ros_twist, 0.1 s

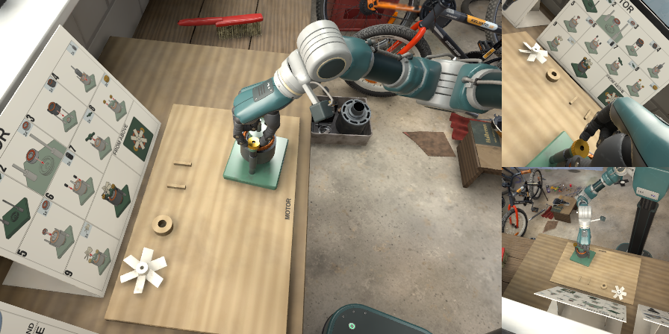R 515 -154 138, 0 0 -100, 89 45 0, 10, tips 15 30 124, 16 64 126, 6 45 69, -10 41 62, -22 41 57. Camera 365 280 721, 19 -53 -83, -93 -37 3

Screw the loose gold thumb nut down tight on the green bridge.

twist: {linear: {x: 0.000, y: 0.000, z: 0.000}, angular: {x: 0.00, y: 0.00, z: 0.00}}
gripper: {position: 0.015}
thumb: {thumb_x: -0.002, thumb_y: -0.021, thumb_z: 0.000}
index: {index_x: 0.001, index_y: 0.019, index_z: 0.000}
middle: {middle_x: 0.000, middle_y: 0.000, middle_z: 0.000}
ring: {ring_x: 0.000, ring_y: 0.000, ring_z: 0.000}
little: {little_x: 0.000, little_y: 0.000, little_z: 0.000}
